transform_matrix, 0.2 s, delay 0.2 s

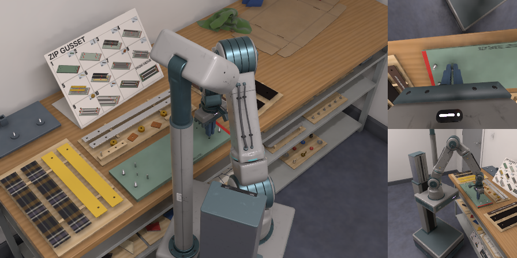R 392 226 56, 1 0 -100, -87 49 -1, 4. Base. Camera -816 -141 1379, 65 23 -72, 34 -94 0
matrix: -0.485 -0.874 0.008 0.392 -0.874 0.486 0.004 0.226 -0.007 -0.005 -1.000 0.056; gripper: 0.004
base: 0.000 0.000 0.000

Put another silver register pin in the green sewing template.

matrix: -0.486 -0.874 0.009 0.393 -0.874 0.486 0.004 0.228 -0.008 -0.005 -1.000 0.053; gripper: 0.000
